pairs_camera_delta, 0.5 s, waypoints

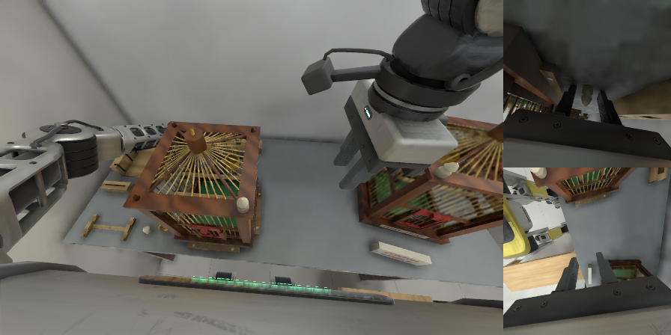R 147 5 263, 1 58 82, 9 -81 57, 34. L -120 -19 684, 70 46 55, 9 -82 57, 40. Base. Head 4 55. Camera 565, 0 -58 -82

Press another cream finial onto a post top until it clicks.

R: position x=-1 y=-1 z=+0 rotation rx=+0.0 ry=-0.4 rz=+0.5 grip=-1 | L: position x=-1 y=+0 z=-1 rotation rx=+0.0 ry=+0.1 rz=-0.2 grip=-40 | base forward=+0 left=+0 turn_left=+0.0
